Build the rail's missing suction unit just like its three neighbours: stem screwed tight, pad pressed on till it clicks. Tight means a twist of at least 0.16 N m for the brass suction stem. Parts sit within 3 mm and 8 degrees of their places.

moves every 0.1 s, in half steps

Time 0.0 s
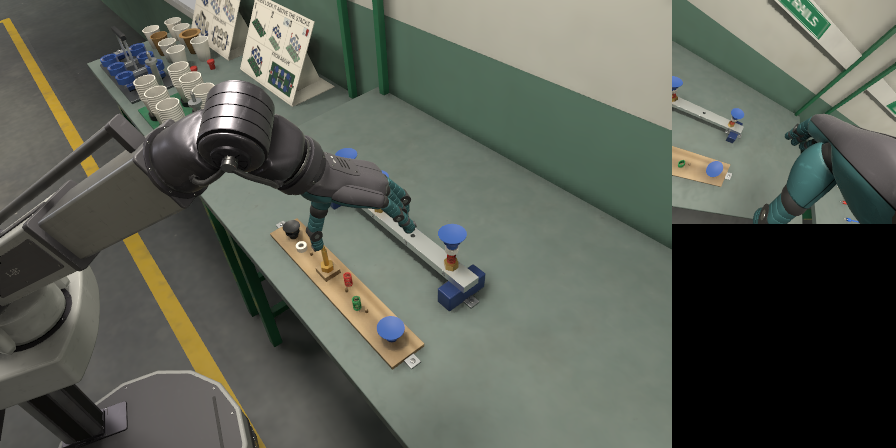C545 R493618362501600500595499532093t515490622i521603619m504605623r487605619l472601598e448581356

R502500502
R502496502
R502486500e500484500
R500470500e500472498
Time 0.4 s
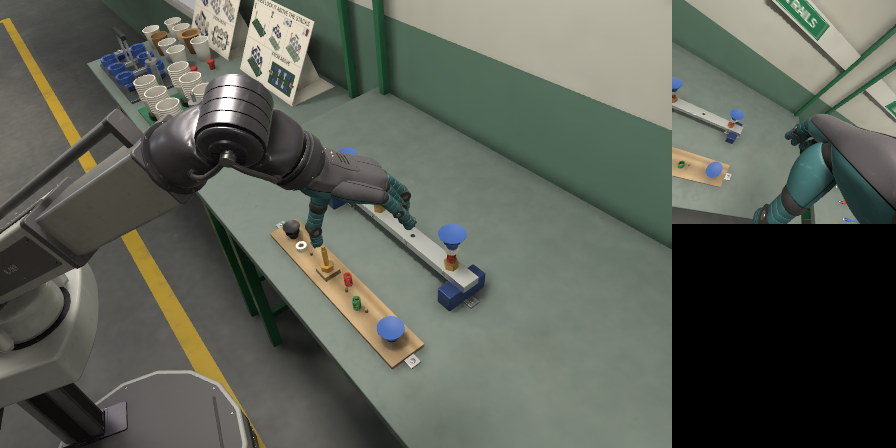C545 R493615362501600500595499532093t515490622i521603619m504605623r487605619l472601598e448579356

R500458502e500458500
R502452502e500452500
R502454502e502454500
R502458500e500458500
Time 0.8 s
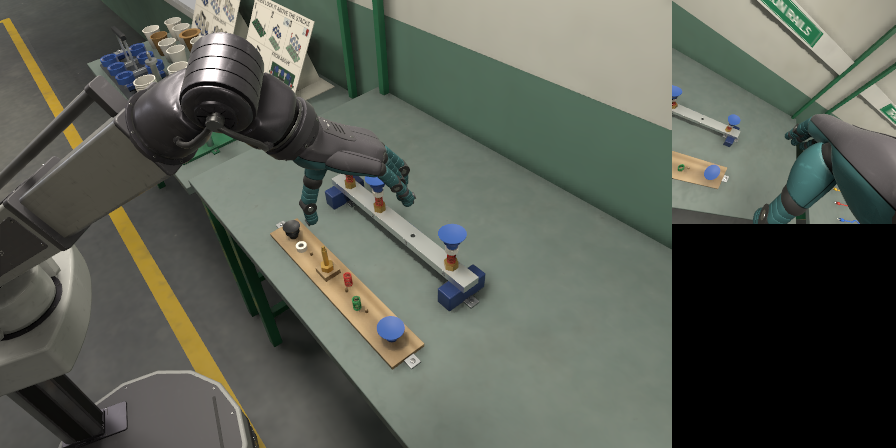C545 R493605362501600500595499532093t515490622i521603619m504605623r487605619l472601598e448570356

R502466500e500464500
R502464502e500464500
R502462502e500462500
R500466502e500466500
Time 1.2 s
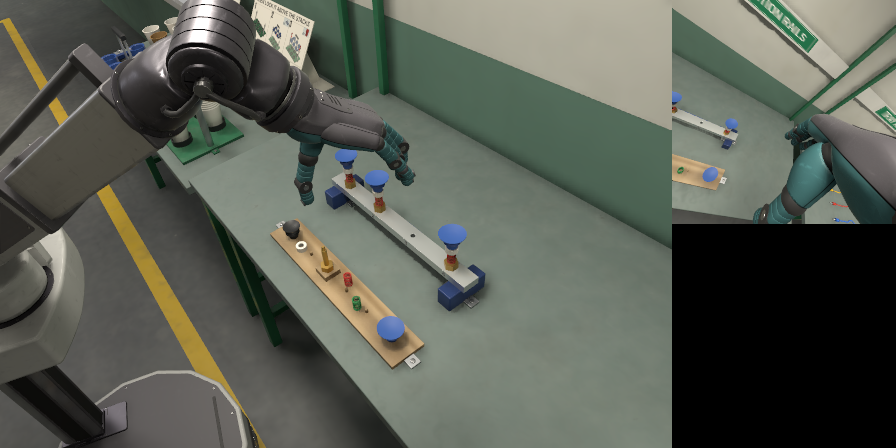C545 R493597362501600500595499532093t515490622i521603619m504605623r487605619l472601598e448561356

R500462500e498462500
R502464500e500462500
R502468502e500466500
R502474502e500472502
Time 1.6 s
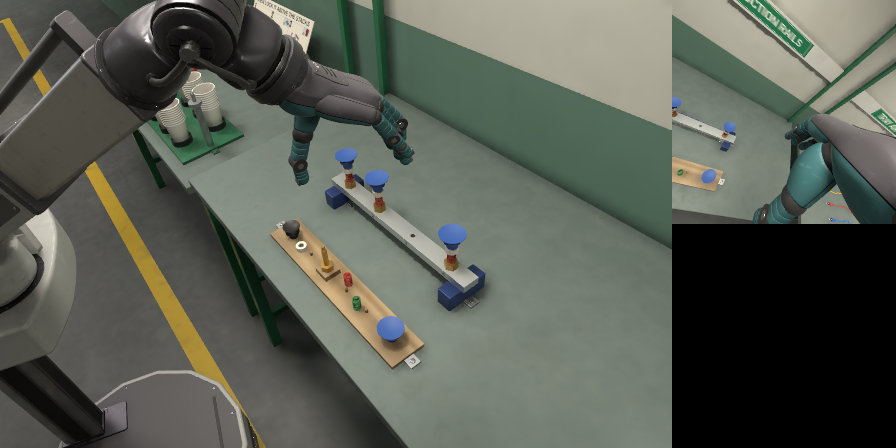C545 R493589362501600500595499532093t515490622i521603619m504605623r487605619l472601598e448553356

hold
hold
hold
hold
hold
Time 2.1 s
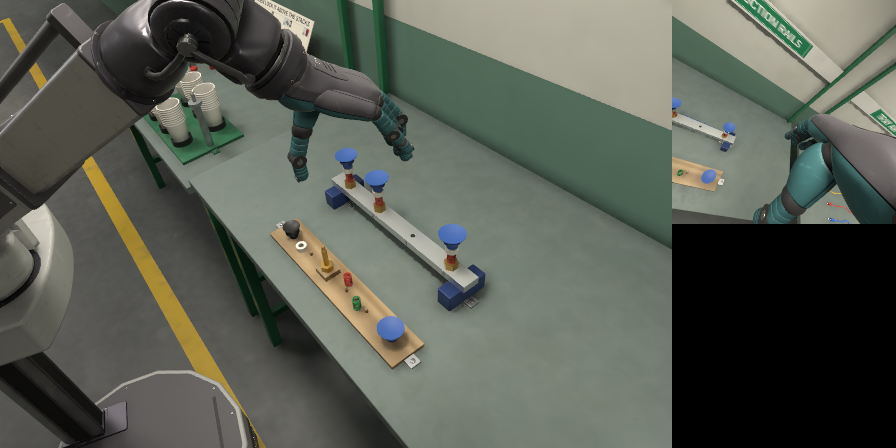C545 R493589362501600499595499532093t515490622i521603619m504605623r487605619l472601598e448552356

hold
B502496500
B505488500
B509478500
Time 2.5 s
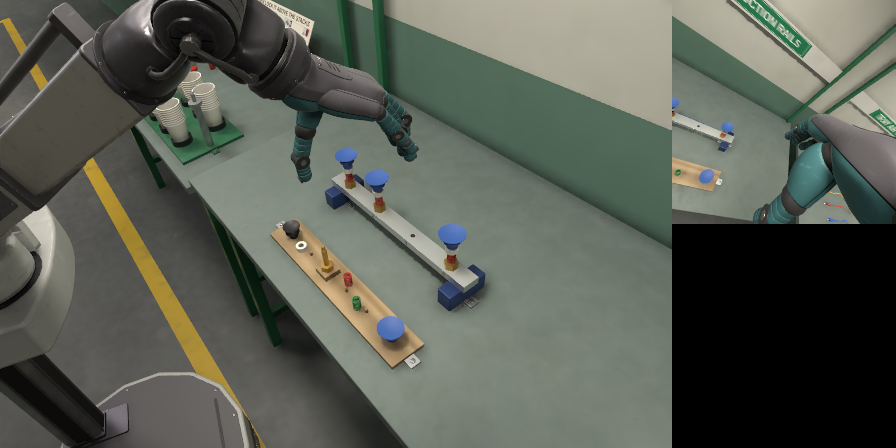C545 R495588360501600499595499532093t515490622i521603619m504605623r487605619l472601598e450552355

B512469500
B515461500
B518454500
B521448500
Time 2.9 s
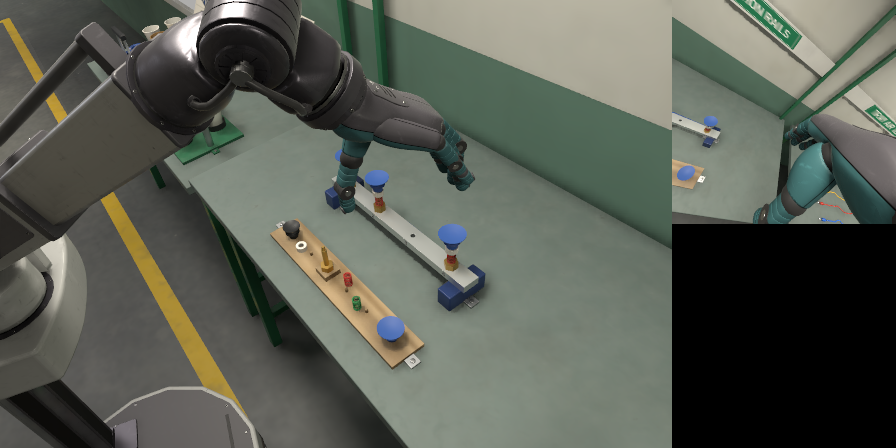C545 R508589344501600499595499532093t515490622i521603619m504605623r487605619l472601598e462552341

B523444500
B525439500
B525438500
B525438500
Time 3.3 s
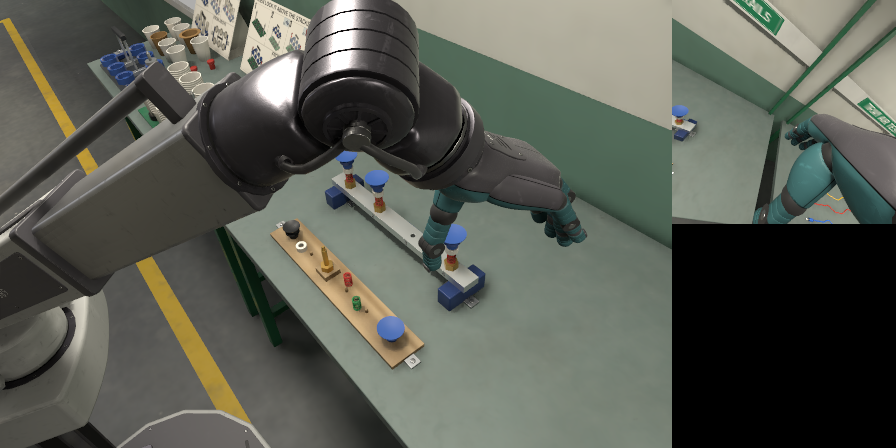C545 R527589322501600499595499532093t515490622i521603619m504605623r487605619l472601598e480552320

B525439500
B523442500
B522445500
B520451500
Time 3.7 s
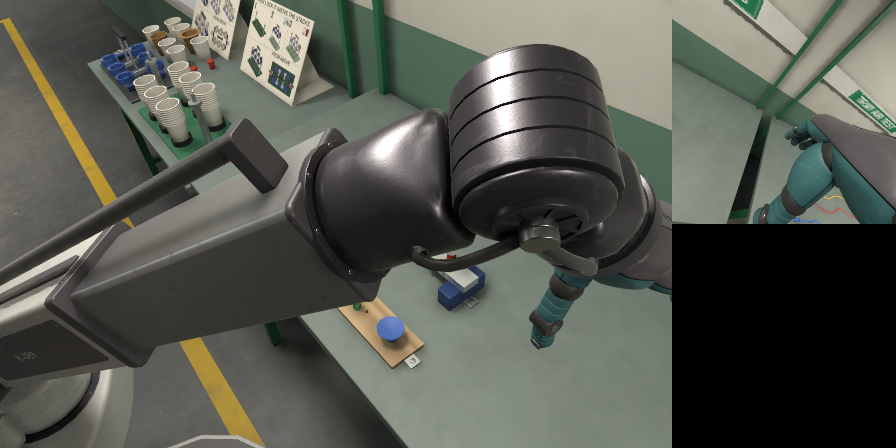C545 R545589302501600500595499532093t515490622i521603619m504605623r487605619l472601598e498552299

B517458500
B513466500
B510475500
B506484500
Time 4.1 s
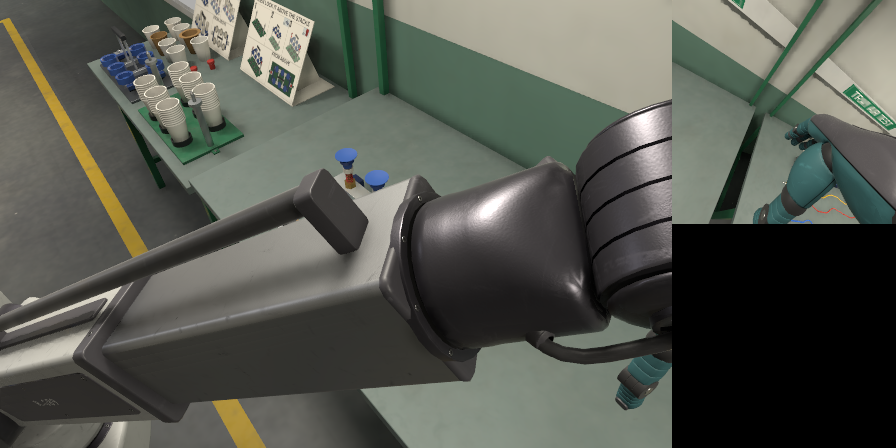C545 R554589291501600500595499532093t515490622i521603619m504605623r487605619l472601598e508552287

hold
hold
hold
hold
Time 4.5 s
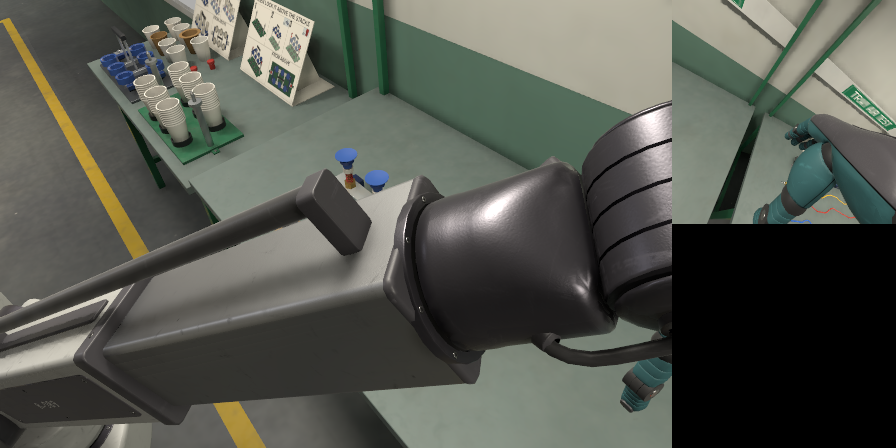C545 R554589290501600499595499532093t515490622i521603619m504605623r487605619l472601598e509552285

hold
hold
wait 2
Rr500499500
Ri501500500m501500500r500482503l500494503
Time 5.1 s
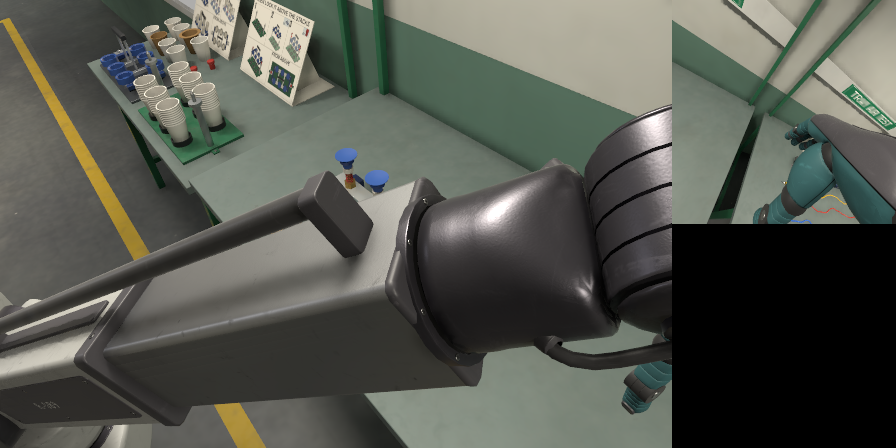C545 R554589290501600499595499532093t515490622i521603619m504605623r487604620l472601598e509552285

Ri502500500m502500500r501452496l501474507
Ri502500500r502438475l507445495
Rr503448462l509441475
Rr503472463l508459467
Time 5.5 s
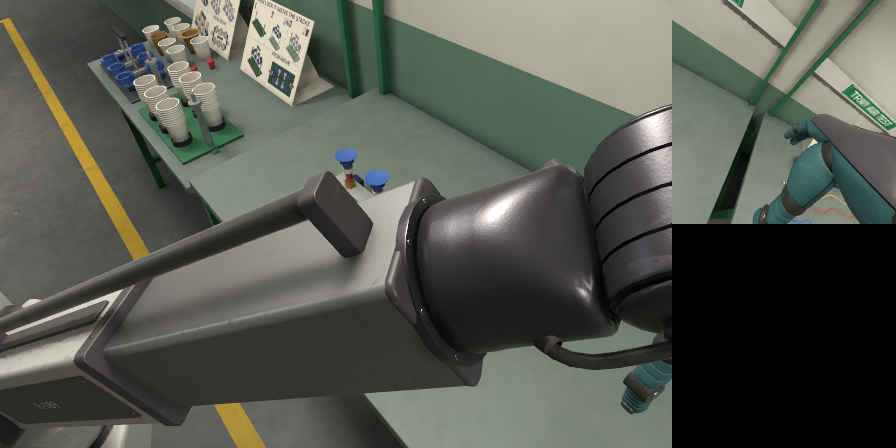C545 R554589290501600499595499532093t515490622i523603619m506605623r490537593l478541589e509552285

Rr501491483l504484477
Rr501498496l503496489
R500502502t500502500i500499501m500498500r500499495l502499495
R496510513500496502500t500505500i500496502m500495500l501499497
